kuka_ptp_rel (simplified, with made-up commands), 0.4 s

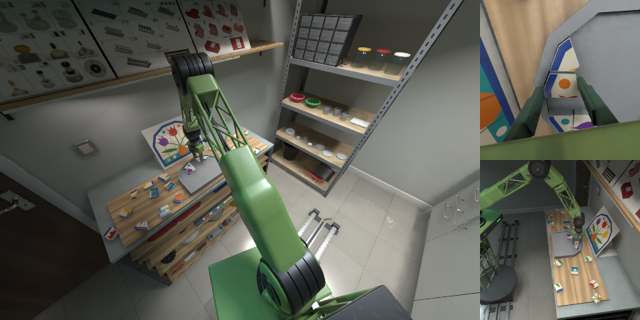R joints -11 54 97 0 29 65, 894 163 936, -1 0 -100, -81 -58 0, 59. Torso joints 816. Base. Camera 17 167 1740, 67 -24 -70, -34 -94 0

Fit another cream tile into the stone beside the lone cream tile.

PTP_REL {A1 0.09, A2 0.35, A3 -0.41, A4 0.00, A5 0.06, A6 -0.09}
GRIP(48.0)
